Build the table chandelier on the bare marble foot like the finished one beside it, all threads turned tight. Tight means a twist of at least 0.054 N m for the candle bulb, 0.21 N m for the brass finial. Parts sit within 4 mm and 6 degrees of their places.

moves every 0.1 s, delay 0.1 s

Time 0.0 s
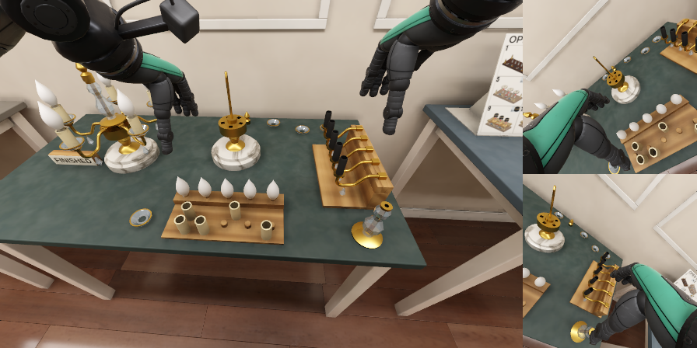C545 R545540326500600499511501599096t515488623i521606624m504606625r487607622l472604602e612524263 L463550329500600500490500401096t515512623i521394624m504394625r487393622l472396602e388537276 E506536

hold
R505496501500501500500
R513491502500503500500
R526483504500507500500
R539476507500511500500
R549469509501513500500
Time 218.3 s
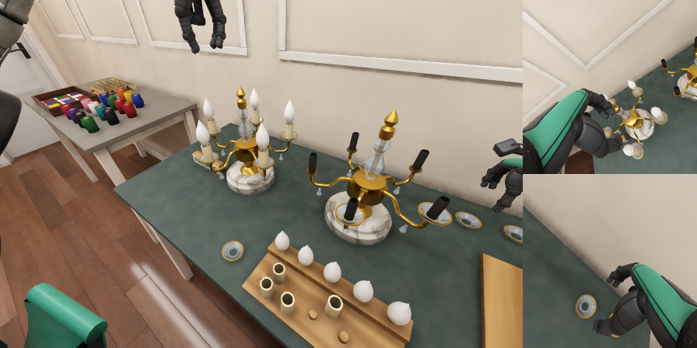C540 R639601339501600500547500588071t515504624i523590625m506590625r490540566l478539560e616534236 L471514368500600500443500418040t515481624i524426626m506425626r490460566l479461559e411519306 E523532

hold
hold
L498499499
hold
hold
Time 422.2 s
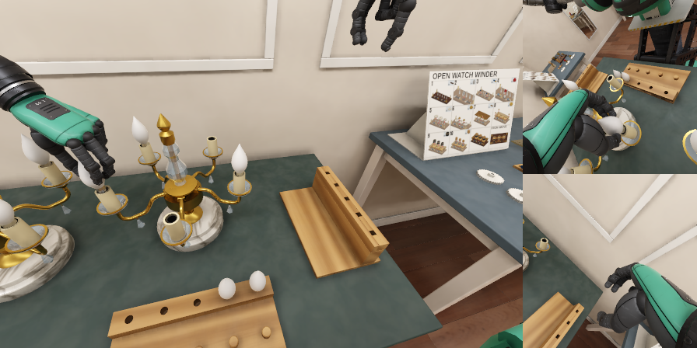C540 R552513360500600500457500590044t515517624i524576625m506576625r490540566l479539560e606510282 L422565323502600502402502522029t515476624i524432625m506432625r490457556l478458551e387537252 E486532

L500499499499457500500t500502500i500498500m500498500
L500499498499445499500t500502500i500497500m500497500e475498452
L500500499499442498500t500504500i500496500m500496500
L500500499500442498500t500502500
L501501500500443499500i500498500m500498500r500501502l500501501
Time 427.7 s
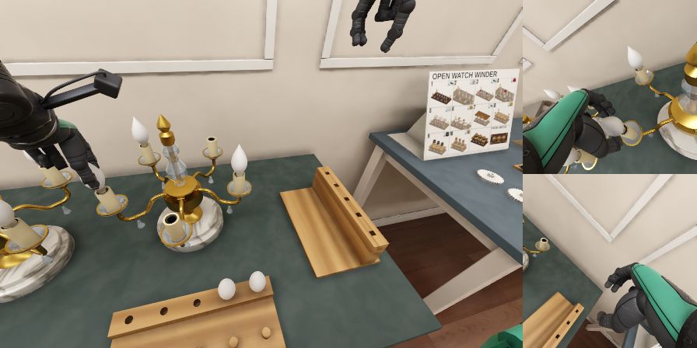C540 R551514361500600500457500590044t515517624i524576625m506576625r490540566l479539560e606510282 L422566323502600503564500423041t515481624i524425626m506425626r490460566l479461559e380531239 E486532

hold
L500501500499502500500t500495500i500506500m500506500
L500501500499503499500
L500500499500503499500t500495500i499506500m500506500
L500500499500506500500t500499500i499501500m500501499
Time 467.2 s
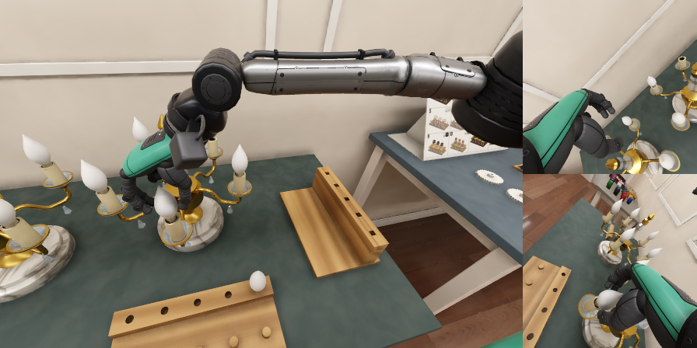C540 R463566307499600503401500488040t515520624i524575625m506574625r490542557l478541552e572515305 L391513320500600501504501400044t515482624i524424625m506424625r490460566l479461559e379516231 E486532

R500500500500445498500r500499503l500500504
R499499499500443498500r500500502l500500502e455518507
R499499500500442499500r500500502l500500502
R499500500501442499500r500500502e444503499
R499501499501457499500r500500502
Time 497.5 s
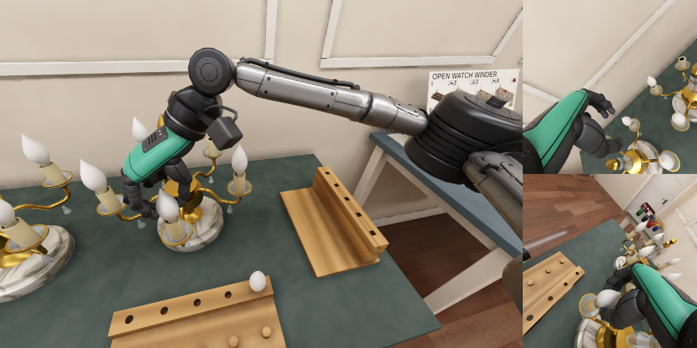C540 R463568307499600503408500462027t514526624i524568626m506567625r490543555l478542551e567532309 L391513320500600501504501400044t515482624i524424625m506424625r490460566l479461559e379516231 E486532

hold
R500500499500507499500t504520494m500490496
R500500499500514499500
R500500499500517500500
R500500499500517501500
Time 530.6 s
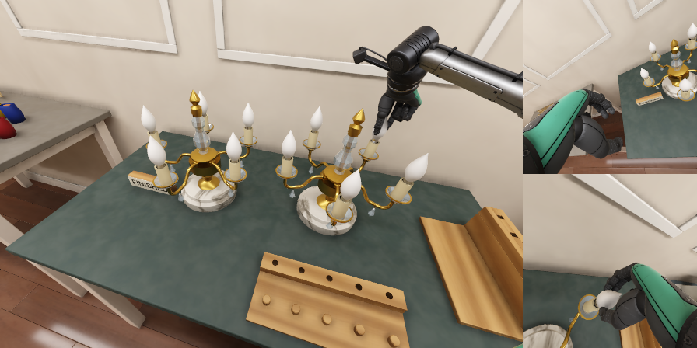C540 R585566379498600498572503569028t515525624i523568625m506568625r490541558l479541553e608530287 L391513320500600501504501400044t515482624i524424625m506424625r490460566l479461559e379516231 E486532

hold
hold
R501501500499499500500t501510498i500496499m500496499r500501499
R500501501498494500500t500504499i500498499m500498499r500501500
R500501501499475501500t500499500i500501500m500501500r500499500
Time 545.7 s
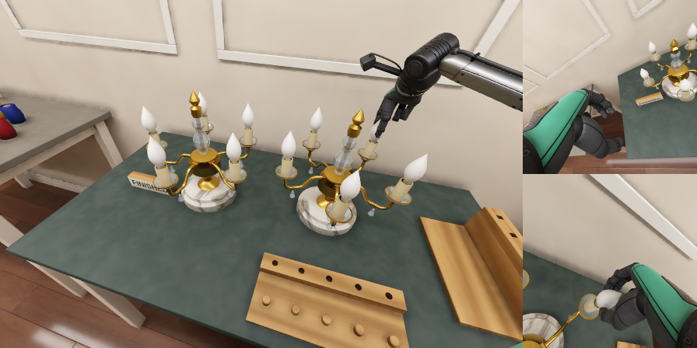C540 R585568379497600498546503589028t514525624i523568625m506568624r490540559l479539554e611530283 L391513320500600501504501400044t515482624i524424625m506424625r490460566l479461559e379516231 E486532

R500500501499520499500
R500500500499506499500t502513497i500494499m500495499r499501499l500501499
hold
hold
R501501500499498500500t501512498r500501499l500501499
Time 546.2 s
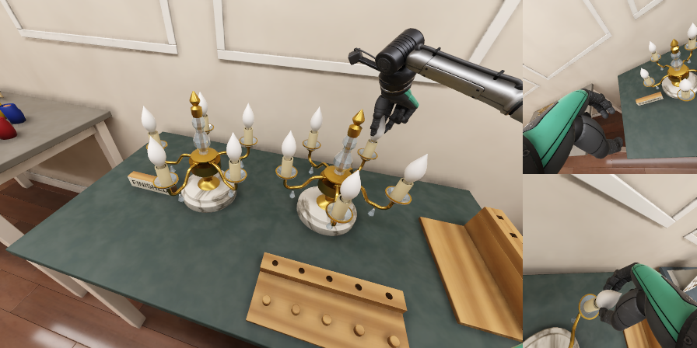C540 R585568379498600498582503557028t515525624i524568625m506567625r490541557l478541552e604529290 L391513320500600501504501400044t515482624i524424625m506424625r490460566l479461559e379516231 E486532

R501501500499494500500t500505499i499498499m500498499
R501501500500475501500t500499500i500501500m500501500r500500501l500499500
R501501499501455502500r500499501l500499501
R501501498501444502500t500499500i500502500m500502500e527505469
R500500498502442502500t500498500i500502500m500502500
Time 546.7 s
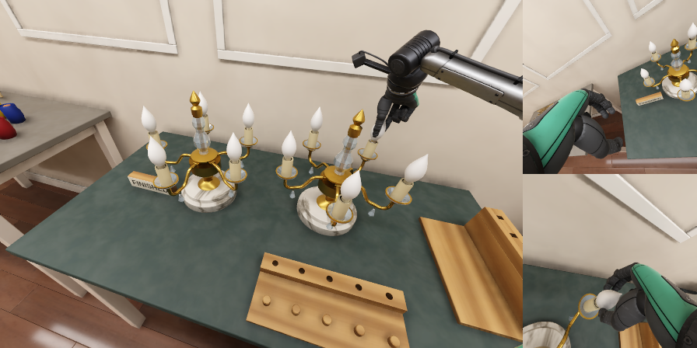C540 R585568379498600496559504581031t515523624i524569625m506568625r490541557l478540551e610531285 L391513320500600501504501400044t515482624i524424625m506424625r490460566l479461559e379516231 E486532

R500499499502444502500t500496500i500503500m500504500
R500498500502446502500t500498500i500503500
R500498500502446502500i500502500
R501499500502446502500i500502500m500502500r500500502l501499503e491499513
R501499501502447502500t500499500r500499506
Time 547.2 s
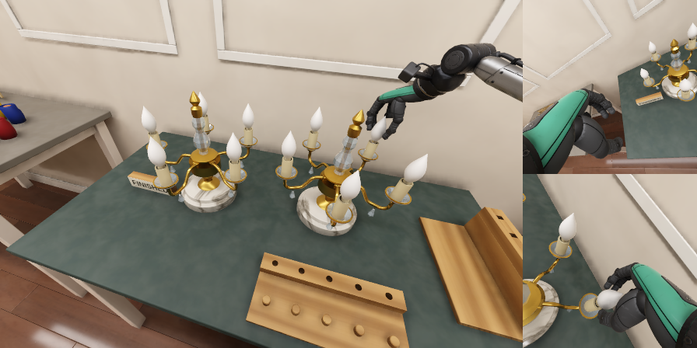C540 R585568379499600496465503594038t515520624i524573625m506573625r490541557l478541552e615533278 L391513320500600501504501400044t515482624i524424625m506424625r490460566l479461559e379516231 E486532

R500498501502448502500
R499499500501456502500r500500502l500500502
R499500500501475501500r500500502
Rr500500502l500500502
R501499499r500500502
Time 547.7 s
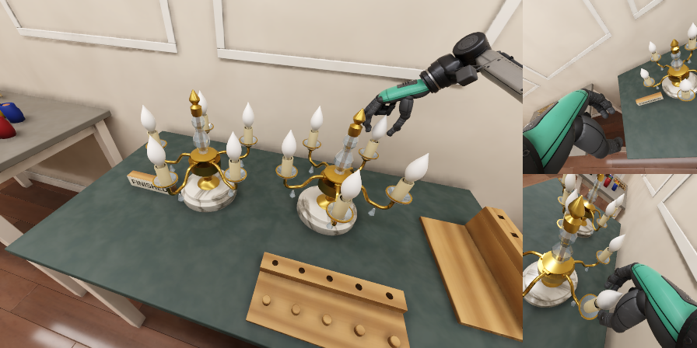C540 R585568379498600497410499543040t515520624i524575625m506574625r490540563l478540556e603532291 L391513320500600501504501400044t515482624i524424625m506424625r490460566l479461559e379516230 E486532

R501499499500500500500r500500502l501500502
hold
Rl500500502
Rt500504500i500496500m500496500
R499499500500502500500i500495500
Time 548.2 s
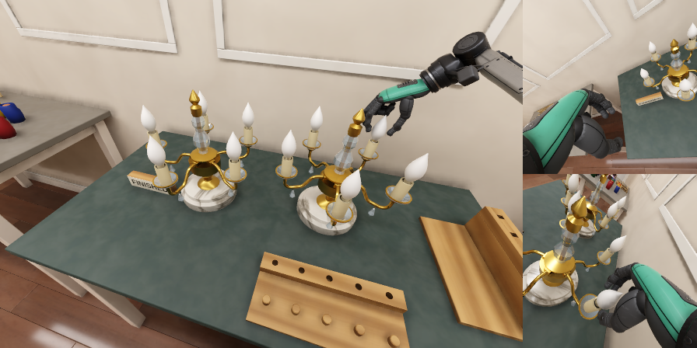C540 R585568379498600497409499542040t515519624i524575625m506574625r490540566l479539558e603532291 L391513320500600501504501400044t515482624i524424625m506424625r490460566l479461559e379516231 E486532

R499499500500503500500t500504500i500495500m500496500
R500499500500503499500t500503500i500496500m500496500
R500500500500511499500t501500500i499500500m500500501
R500500500499530499500t501505499i499499499m500499499r500501499l501500499
R500500499499546499500t501510498i499496499m500497498r500500497l501500497
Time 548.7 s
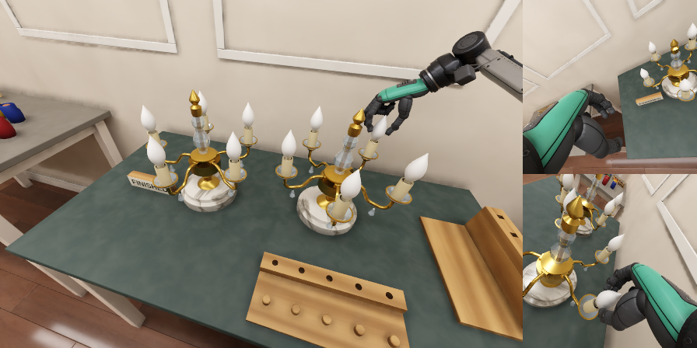C540 R585567379499600497413500549031t515523624i524569625m506569625r490540566l478539559e605532290 L391513320500600501504501400044t515482624i524424625m506424625r490460566l479461559e379516231 E486532

R500500498500552499500t501513497i499494499m500495498
R499500499500553500500r500500497l501500497e517497478
R498500500499554500500t502512498i499492499m500494499r500500497
R498500501499555499500r500500497l500500498
R499501501498556499500r500500497l500500498
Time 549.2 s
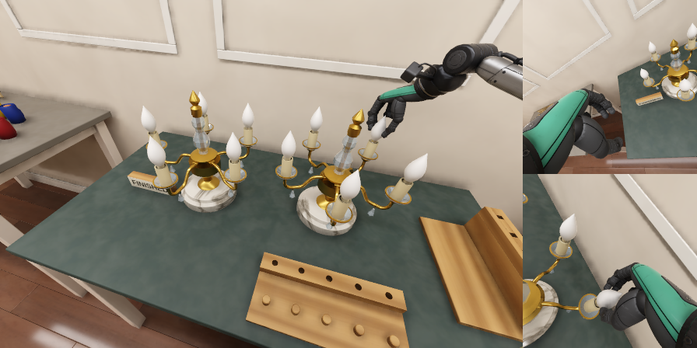C540 R585568379498600497482502598028t514525624i523569625m506568625r490540562l479540555e615532277 L391513320500600501504501400044t515482624i524424625m506424625r490460566l479461559e379516231 E486532

R499501501498557499500l500500498e485493520
R499501501498558498500r500501497l500501498
R499501501498556498500
R499501501499538498500t503511497i500494498m500495498l500501499
R499501500499516499500t503511498m500496499r499501499l500501499
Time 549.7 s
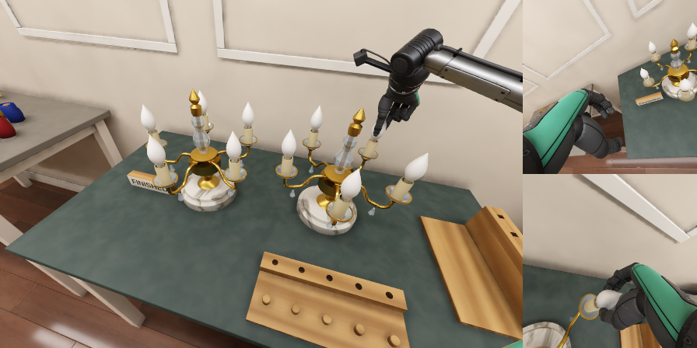C540 R585567379498600498566503575028t514525624i523568626m506567625r490540558l479540552e607529287 L391513320500600501504501400044t515482624i524424625m506424625r490460566l479461559e379516231 E486532

Rt503510498
R501500500499501500500t503512497m500495498r500502499l500501499
Rt502513497i499493498
Rt501511498i499495499m500496499
R500501500499499500500t501504500i500498500m500499500r500499500
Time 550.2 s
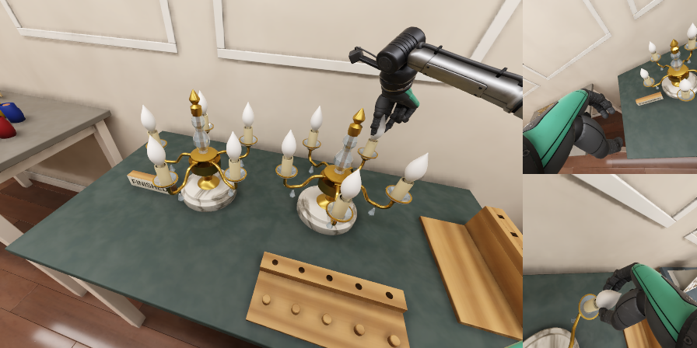C540 R585567379498600498582503557028t515524624i524568625m507567625r490542556l478542551e604528290 L391513320500600501504501400044t515482624i524424625m506424625r490460566l479461559e379516231 E486532

R500501500499497500500t500499500i500501500m500501500l500500501
Rt500499500i500501500m500501500
R500501500500495500500t500498500i500502500m500502500
R500501500500477500500t500498500i500503500m500503500
R500500499501457501500t500496500i500504500m500504500
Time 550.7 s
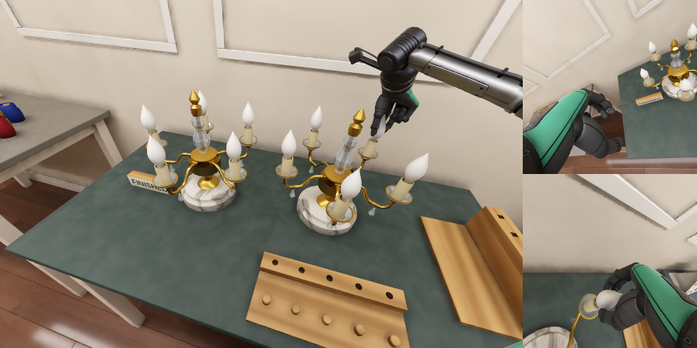C540 R585568379498600497579503561032t515522624i524569625m507569625r490541556l478542552e605529289 L391513320500600501504501400044t515482624i524424625m506424625r490460566l479461559e379516231 E486532

R501499498501446502500t500497500m500503500e526504470
R502499498502443502500i500502500m500503500r500500503l501498502
R501498499502443502500r500499504l500499503
R501499499502444502500r499501505l501498505
R500498501502444502500r500499505l500500503
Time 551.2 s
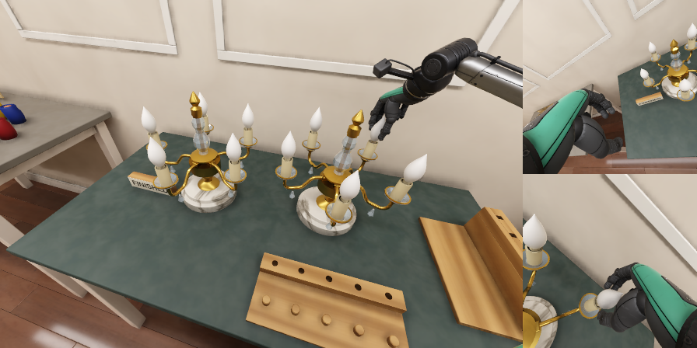C540 R585569379499600496503504600040t514519624i524574625m507574625r490541559l478541554e615532278 L391513320500600501504501400044t515482624i524424625m506424625r490460566l479461559e379516231 E486532

R501499501502445502500r500499504l500500503
R501499501501446502500i499501500r500499503l500500502
R501499500501448502500r500500502e471496533
R499499500501458502500
R499498500501477501500r500500501l501499501
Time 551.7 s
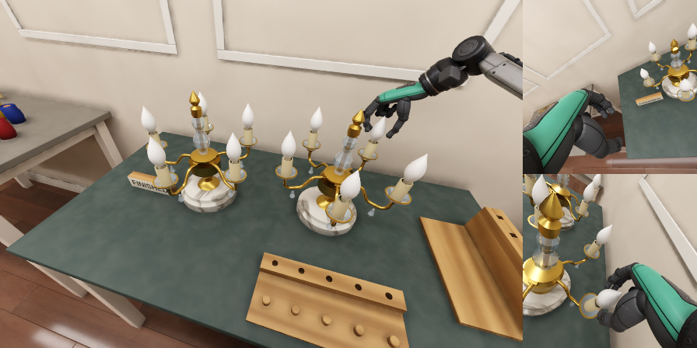C540 R585568379499600496426502567041t514519624i524574625m507574625r490540565l478540558e608532287 L391513320500600501504501400044t515482624i524424625m506424625r490460566l479461559e379516231 E486532

hold
hold
hold
hold
R500500501501501500500t501502500i500498500m500498500
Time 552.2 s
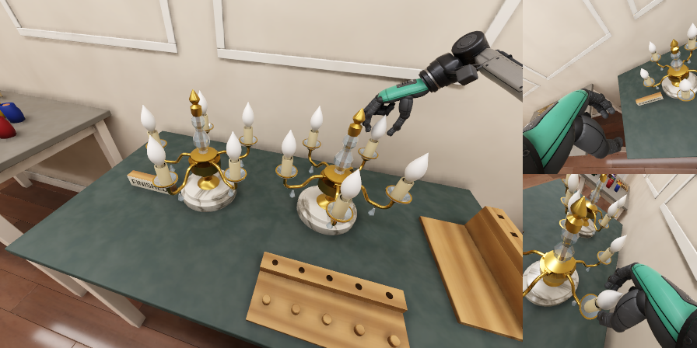C540 R585568379499600497410500543041t514519624i523575625m507574625r490540566l479539559e603531292 L391513320500600501504501400044t515482624i524424625m506424625r490460566l479461559e379516231 E486532

R500500501501502501500t501505500i500493500m500493500
R500499500501503501500m500496500
R500499500501503500500t500504500i500495500m500496500
R500500500500503500500t500501500i500496500m500496500
R500500500500503500500t500506499i500497499m500497499r500500499
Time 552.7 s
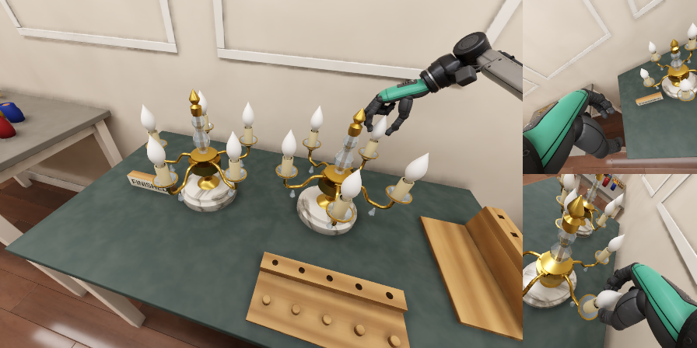C540 R585567379498600498411499545032t515523624i523569625m507569625r490540566l479539559e604531290 L391513320500600501504501400044t515482624i524424625m506424625r490460566l479461559e379516231 E486532

R500500500500503500500t501514496i499494498m499495498r500500497l500500498
R500500500500505500500t502521494i499492497m499493497
R500500499500511500500t502519495i499492498r500500497l501500497
R500500499499518500500t502519495i499490498m500492497r500500497
R500500499499522500500r500500497l501501498
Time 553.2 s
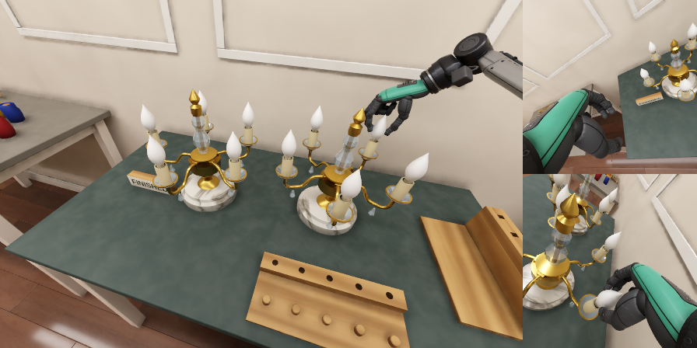C540 R585568379498600498415499552027t515525624i524567625m506567625r490540563l479539557e607532287 L391513320500600501504501400044t515482624i524424625m506424625r490460566l479461559e379516231 E486532

R500500500500522500500r500500497l500500498
R500500500500514500500r500500497l500500498
R500500500500506500500
Rr500501498l500501498
hold
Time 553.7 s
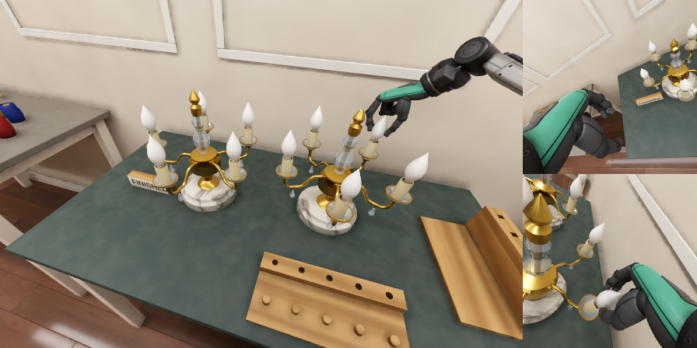C540 R585568379497600498435500576027t515525624i524567625m506567624r490540559l479539554e612532282 L391513320500600501504501400044t515482624i524424625m506424625r490460566l479461559e379516231 E486532

R499499500500501500500
R499499500499508499500r499501499l500501499
R499499499499516499500
R499499499499521499500
R500499499500521499500r500502499l500501499
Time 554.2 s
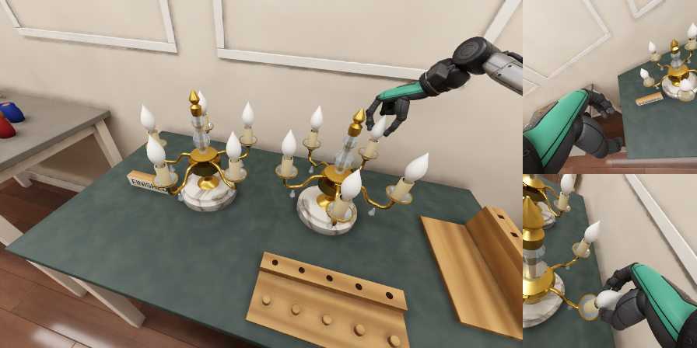C540 R585568379498600497444501583027t515525624i524567625m506567624r490541557l478541552e613532280 L391513320500600501504501400044t515482624i524424625m506424625r490460566l479461559e379516231 E486532

R500500500500513500500
R500500500500505500500
hold
hold
R499500499499509500500
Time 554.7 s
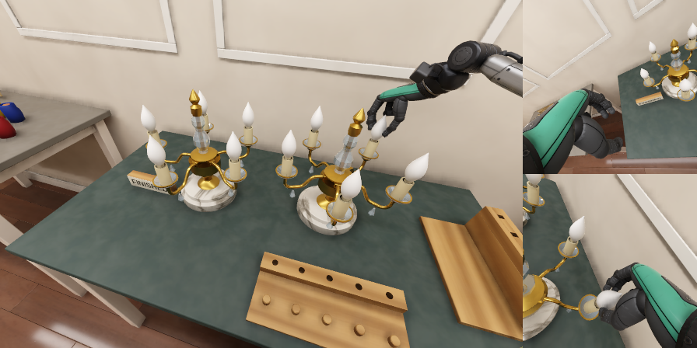C540 R585567379498600498461501592027t515525624i524567625m506567624r490543556l478542551e615532278 L391513320500600501504501400044t515482624i524424625m506424625r490460566l479461559e379516231 E486532

R499500499499518500500
R500500499499523499500
R500500499499522499500
R500500499500515500500
R499500500500506500500
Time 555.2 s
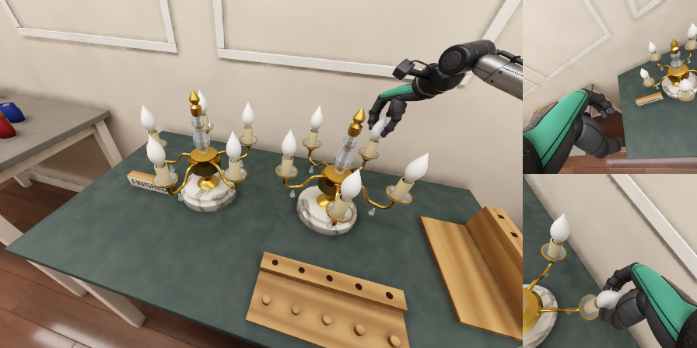C540 R585567379498600497484502599027t514525624i524567625m506567624r490543556l478542551e616532277 L391513320500600501504501400044t515482624i524424625m506424625r490460566l479461559e379516231 E486532

hold
hold
R500500499500508500500e500495501
R500501499500516500500t504519495i498490497m500492498
R500500499499519500500
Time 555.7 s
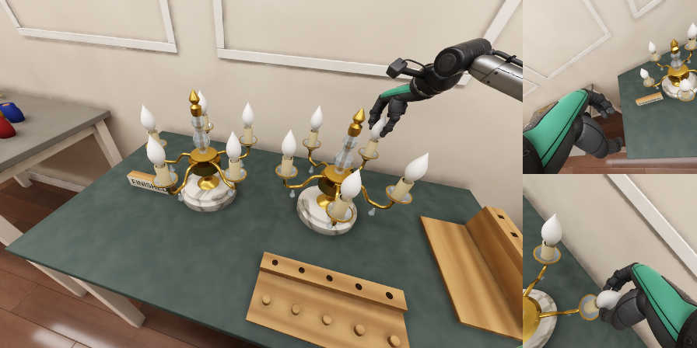C540 R585568379498600498497502600027t514525624i524567625m506567624r490543556l478542551e615531277 L391513320500600501504501400044t515482624i524424625m506424625r490460566l479461559e379516231 E486532

R500501500499518499500
R499500500499512499500
hold
hold
hold
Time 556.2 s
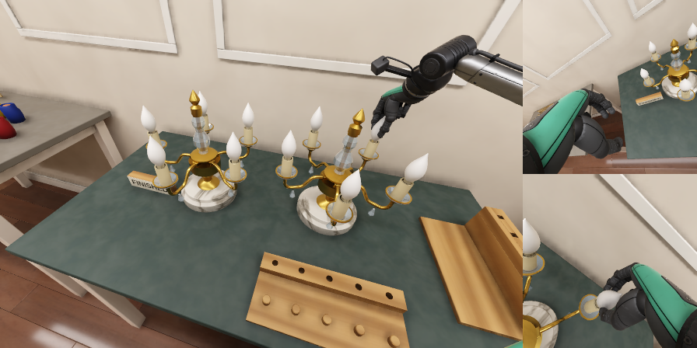C540 R585568379499600497521503598027t514525624i523567625m506567625r490543556l478542551e614531278 L391513320500600501504501400044t515482624i524424625m506424625r490460566l479461559e379516231 E486532

R500501500500507500500
R500501500500514500500
R499501500500517500500
R499501500499516500500
R499501500499511500500t506519495
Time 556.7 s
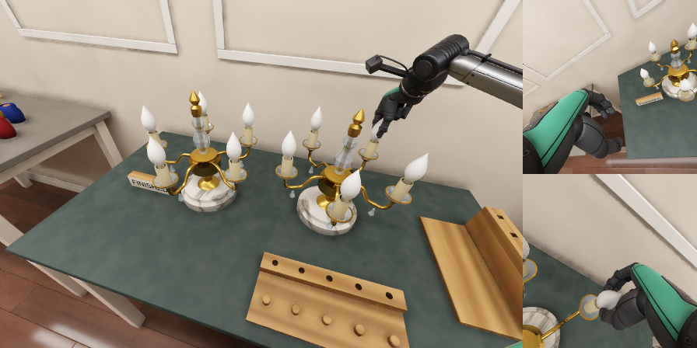C540 R585568379498600498535502594027t514525624i523567625m506567625r490543556l478542551e613530280 L391513320500600501504501400044t515482624i524424625m506424625r490460566l479461559e379516231 E486532

hold
hold
hold
R499500500499509500500
R499500500499516500500
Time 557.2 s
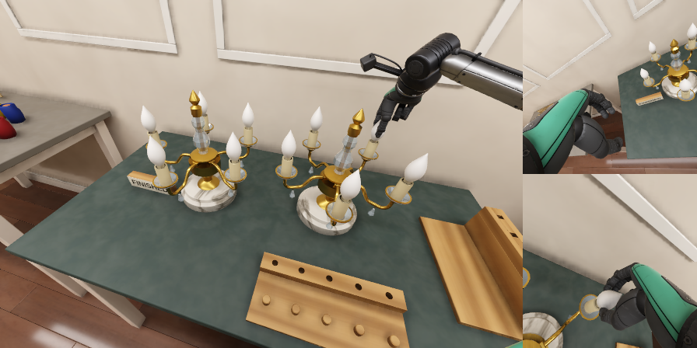C540 R585568379498600498544503590027t514525624i523567625m506567625r490543556l478542551e612530281 L391513320500600501504501400044t515482624i524424625m506424625r490460566l479461559e379516231 E486532

R498500500499513499500
R499501500500506499500t509519495m499491497
R499501500500502500500
hold
Rt509514497i499493498m500492498
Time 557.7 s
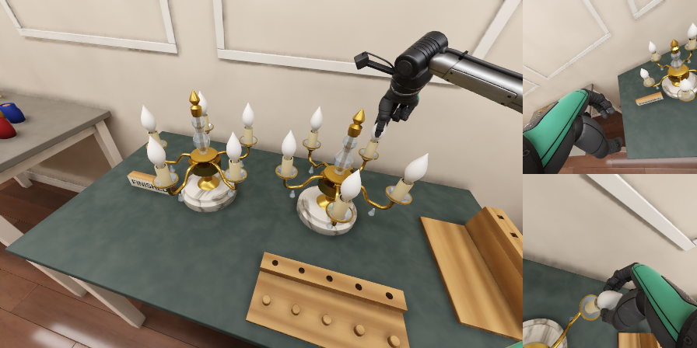C540 R585568379499600498557502582027t511525624i523566625m506568625r490543556l478542551e610530284 L391513320500600501504501400044t515482624i524424625m506424625r490460566l479461559e379516231 E486532

R500501500499499500500t503505499i500498499m500497499
R500501500499498500500t500499500i500501500m500501500
R500501500500498500500t500499500i500501500m500501500
R500500500500498501500t500498500i499502500m500502500
R500500500500497501500t500498500i500502500m500502500
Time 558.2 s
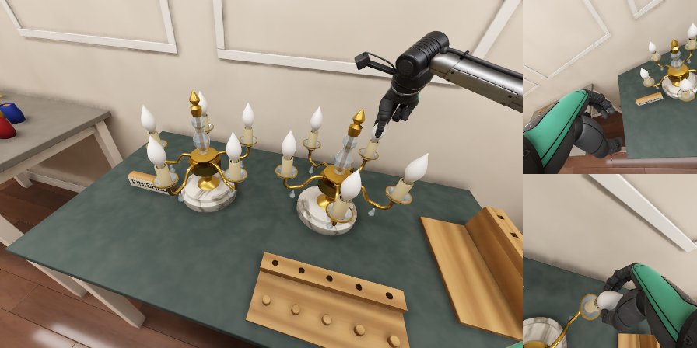C540 R585568379499600497556503583030t511524624i524568625m506569625r490543556l478542551e610530284 L391513320500600501504501400044t515482624i524424625m506424625r490460566l479461559e379516231 E486532

R500499500500497500500t501495500i500506500m500505500r500499501l500499501
R500491499t503495500i500507500m500506500r500497503
R500481499m500504500r500498506l501498505
R500468500t503498500l501499503
R498458499500498500500r500500503l501499505e496487503
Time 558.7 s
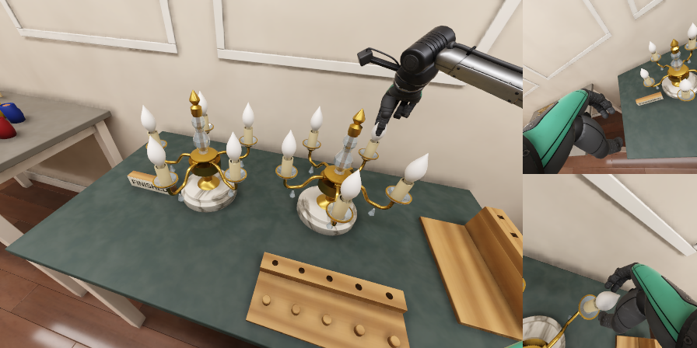C540 R585566379498600497553503585042t513518624i523575625m506576625r490541558l478541552e611529283 L391513320500600501504501400044t515482624i524424625m506424625r490460566l479461559e379516231 E486532

R491449495500492500500r500500502l500499504e496484502
R482446490501485500500r500500502l500499504e496484501
R473447485501477500500r500500502l500500502
R467451482501472499500r500500502
R464455480501469499500r500500502
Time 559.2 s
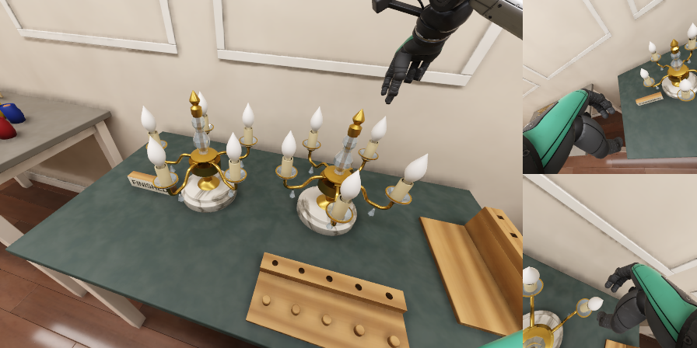C540 R578540376499600498535503594044t515517624i523576625m506576625r490540564l478539559e609523284 L391513320500600501504501400044t515482624i524424625m506424625r490460566l479461559e379516231 E486532

R462459479501467500500
R462463479501467500500
R464466480500469500500
R470473484500474501500
R478481488500480501500e494492503
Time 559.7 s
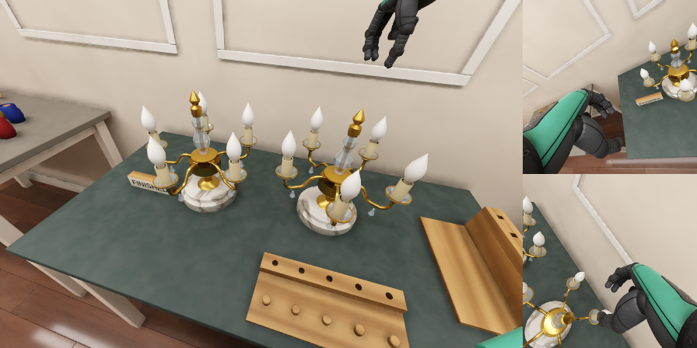C540 R561521367501600499485501599044t515517624i523576625m506576625r490540566l478539559e606518286 L391513320500600501504501400044t515482624i524424625m506424625r490460566l479461559e379516231 E486532

R485488492500487501500
R491491494500492500500
R495496497500496500500
hold
hold
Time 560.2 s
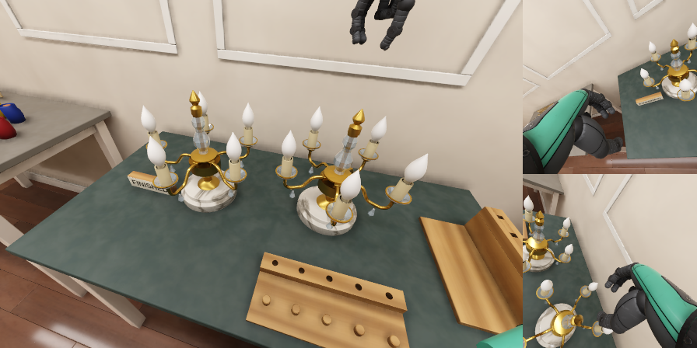C540 R551513362500600499458501591044t515517624i523576625m506576625r490540566l478539559e604515287 L391513320500600501504501400044t515482624i524424625m506424625r490460566l479461559e379516231 E486532

hold
hold
hold
hold
hold
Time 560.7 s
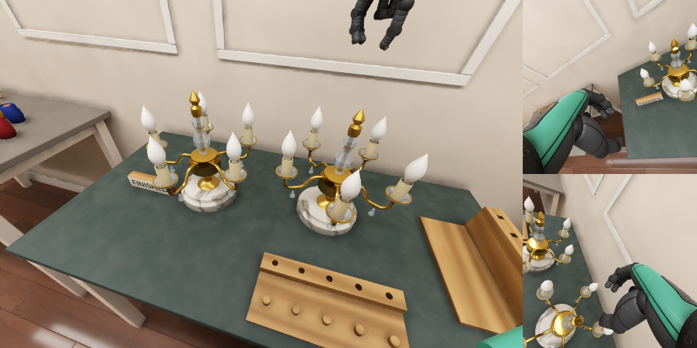C540 R551513362500600499458501591044t515517624i523576625m506576625r490540566l478539559e604515287 L391513320500600501504501400044t515482624i524424625m506424625r490460566l479461559e379516231 E486532

hold
hold
hold
hold
hold
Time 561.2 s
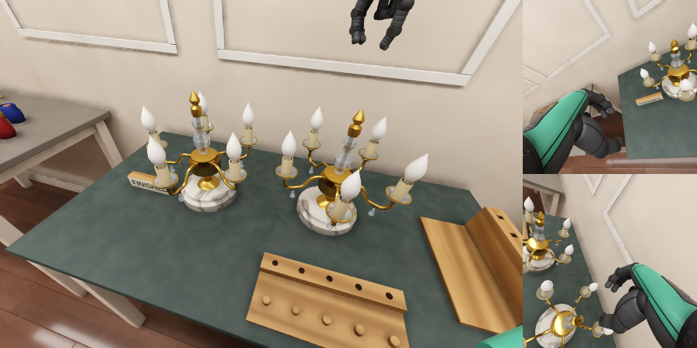C540 R551513362500600499458501591044t515517624i523576625m506576625r490540566l478539559e604515287 L391513320500600501504501400044t515482624i524424625m506424625r490460566l479461559e379516231 E486532

done
